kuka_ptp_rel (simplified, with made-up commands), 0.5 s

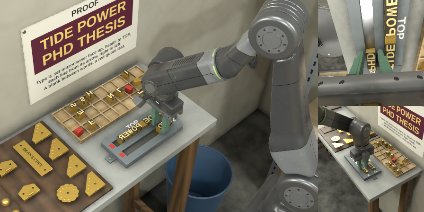R joints -11 29 99 0 51 109, 483 13 38, 0 0 -100, 99 -16 0, 28. Torso joints 407. Camera -40 883 1149, 37 -60 -71, -80 -59 8

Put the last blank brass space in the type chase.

PTP_REL {A1 4.73, A2 2.98, A3 -8.85, A4 -0.02, A5 5.94, A6 -23.13}
